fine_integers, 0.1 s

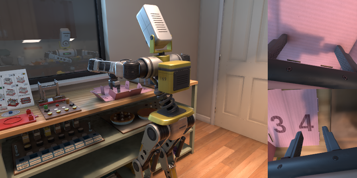R 484 -254 56, -1 9 -100, 13 -99 -9, 44. L 503 76 15, 0 -5 -100, -100 1 0, 109. Base. Camera -765 779 453, 79 -55 -27, -58 -81 -4
48440,-25433,5644,-30488,-1944,68,4434,50325,7610,1508,21819,-22125,511,10925,0,0,0

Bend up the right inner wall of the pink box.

48600,-25910,4344,-30555,-1923,118,4434,50178,7651,-86,21635,-22094,403,10967,1,13,6
